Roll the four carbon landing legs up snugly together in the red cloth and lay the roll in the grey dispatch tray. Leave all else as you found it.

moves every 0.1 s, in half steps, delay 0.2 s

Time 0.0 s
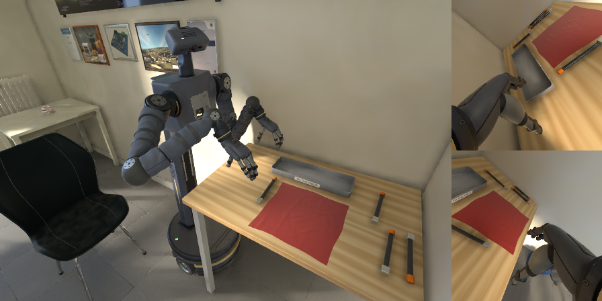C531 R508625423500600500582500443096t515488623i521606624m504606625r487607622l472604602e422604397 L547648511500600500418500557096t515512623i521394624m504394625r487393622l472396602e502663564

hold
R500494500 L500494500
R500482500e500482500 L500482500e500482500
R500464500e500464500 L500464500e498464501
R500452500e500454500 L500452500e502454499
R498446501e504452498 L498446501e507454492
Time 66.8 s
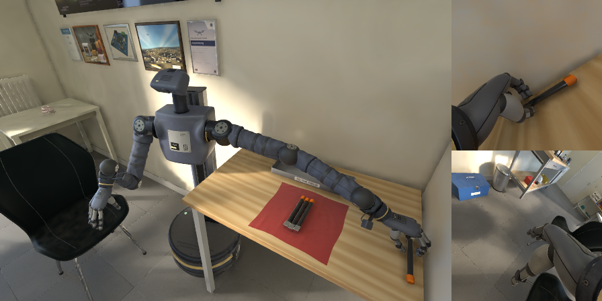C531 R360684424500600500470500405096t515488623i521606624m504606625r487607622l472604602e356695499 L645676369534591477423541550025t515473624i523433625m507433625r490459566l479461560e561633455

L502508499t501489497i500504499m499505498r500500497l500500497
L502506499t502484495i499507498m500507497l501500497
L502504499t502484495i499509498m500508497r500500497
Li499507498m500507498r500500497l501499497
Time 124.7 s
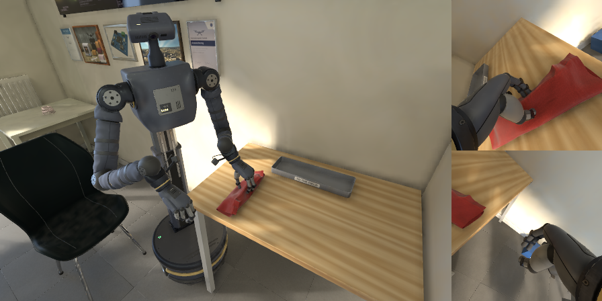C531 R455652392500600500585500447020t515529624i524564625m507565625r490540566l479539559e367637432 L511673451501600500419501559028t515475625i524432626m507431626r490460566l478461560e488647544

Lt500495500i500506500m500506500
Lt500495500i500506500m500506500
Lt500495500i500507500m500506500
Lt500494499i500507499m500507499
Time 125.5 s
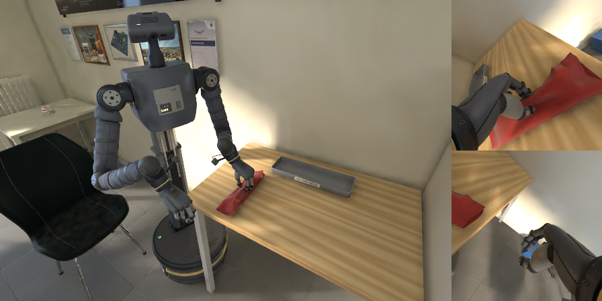C531 R455652392500600500585500447020t515529624i524564625m507565625r490540566l479539559e367637432 L511673451501600500419501559015t514472626i525442627m507441627r490460566l478461560e488647544

Lt503472492i497512495m499512494r500500497
Lt503469489i497514494m499513493r500500497l501500497
Lr500500497l501500497
L500498500r500500497
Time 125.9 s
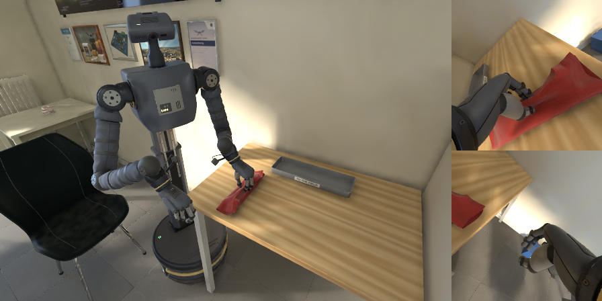C531 R455652392500600500585500447020t515529624i524564625m507565625r490540566l479539559e367637432 L511673451501600500419501559014t514472626i525443626m506442627r490460564l479461558e488647544

L500494500t503470490r500500497l500500498
L500486500i496513495r500500497l500500498
L500476500l500500498
L500462500r500499497l500499498
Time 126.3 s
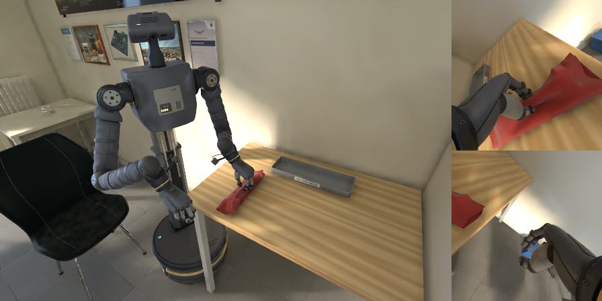C531 R455652392500600500585500447020t515529624i524564625m507565625r490540566l479539559e367637432 L511672451501600500419501559014t514471626i525443626m506442626r490460560l479461555e488647543

L500450500l500499498
L500446500
L500446500r500499499l500499499
L500454500l500499499
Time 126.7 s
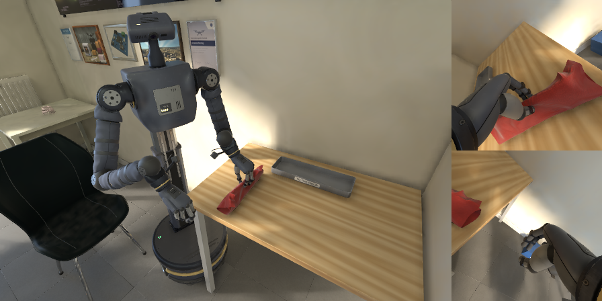C531 R455652392500600500585500447020t515529624i524564625m507565625r490540566l479539559e367637432 L511663451501600499419501559014t514471626i524443626m506442626r490459557l479460552e489647540

L500468500r499499499
L500482500r499499499
hold
Lr500499499
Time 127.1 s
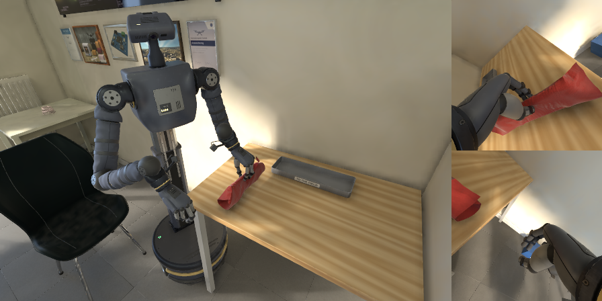C531 R455652392500600500585500447020t515529624i524564625m507565625r490540566l479539559e367637432 L511655451501600500419501559014t514471626i524443626m506442626r490458556l478459551e490647536

hold
hold
hold
hold
